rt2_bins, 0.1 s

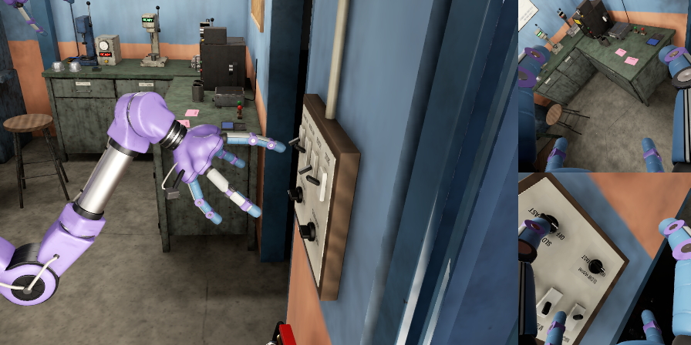R 792 -381 1245, 75 -22 -63, 29 96 0, 195, tips 0 -110 179, 110 0 179, 0 109 179, -113 0 178. L 465 696 1533, 60 62 -50, 77 -62 17, 195, tips 0 110 179, 110 0 179, 0 -110 179, -110 0 179. Camera 451 -1094 1677, 41 79 -45, 89 -45 3

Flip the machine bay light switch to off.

0 140 134 120 127 127 130 0 128 128 128 128 128 128 128 128 128 129 128 128 128 128 128 128 128 128 0 128 128 128 128 128 128 128 128 128 128 128 128
